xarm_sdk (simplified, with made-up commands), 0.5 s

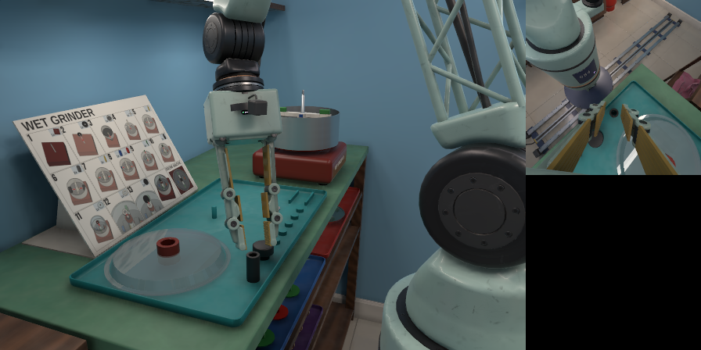R 369 -54 94, -23 29 -93, 79 61 -1, 40. Base. Camera 118 536 408, 35 -88 -31, -93 -37 0
arm.set_servo_cartesian([369.0, -53.9, 94.2, -179.6, -21.9, 127.7])
arm.set_gripper_position(191)
base.move(0.0, 0.0, 0.0)

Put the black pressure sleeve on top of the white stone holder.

arm.set_servo_cartesian([372.7, -52.3, 58.6, -180.1, -21.7, 127.9])
